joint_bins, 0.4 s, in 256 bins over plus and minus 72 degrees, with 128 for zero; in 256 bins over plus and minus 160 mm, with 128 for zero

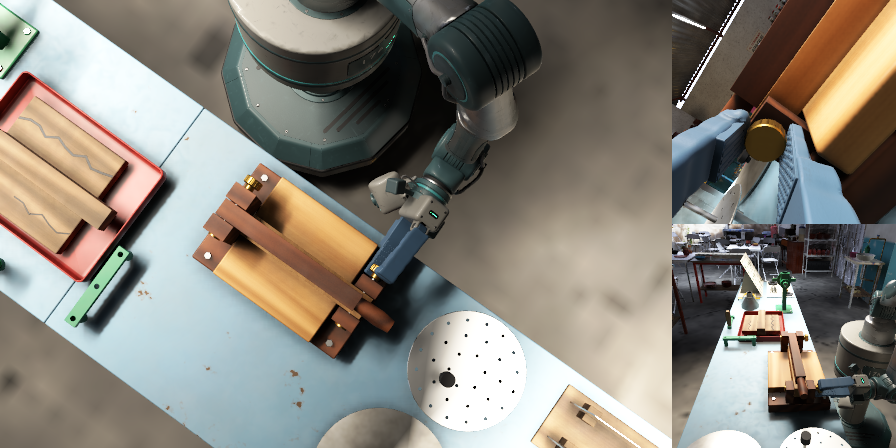R joints 11 50 127 -110 89 67, 465 -318 63, 17 -99 0, -33 -6 -94, 29. Torso joints 79. Base. Camera 437 -390 1314, -6 6 -100, 71 71 0

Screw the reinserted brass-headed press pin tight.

127 128 126 128 127 181 53 128 128 128 128
